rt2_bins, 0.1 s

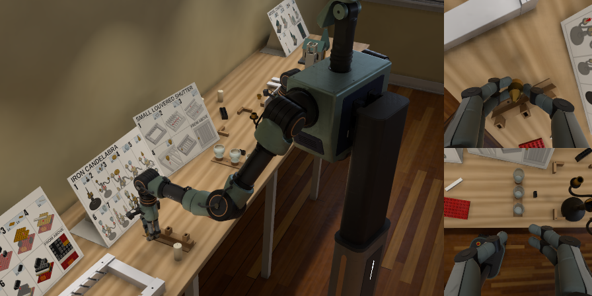R 464 -215 280, 35 2 -94, 32 -94 10, 35, tips 0 -26 146, 12 26 147, -12 25 146. L 480 440 90, 6 0 -100, 96 -26 6, 16, tips 0 16 145, 12 -18 146, -12 -18 146. Base. Camera -748 1373 1424, 58 -61 -54, -73 -69 0

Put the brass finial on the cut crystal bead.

0 128 128 128 128 128 128 185 128 128 128 128 128 128 128 128 128 135 116 138 129 123 126 252 128 128 128 128 128 128 128 128 128 128 128 128
